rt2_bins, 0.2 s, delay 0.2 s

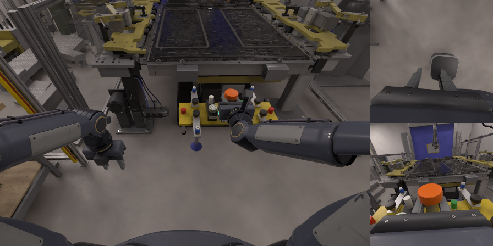R 566 -166 1209, 99 1 -17, 1 -100 0, 30. L 358 250 1067, 0 0 -100, 0 -100 0, 48. Base. Head 0 46. Camera 55 0 1605, 69 0 -73, 0 -100 0

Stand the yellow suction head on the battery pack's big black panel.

0 128 128 127 128 128 128 255 128 128 128 128 128 128 143 128 128 128 128 128
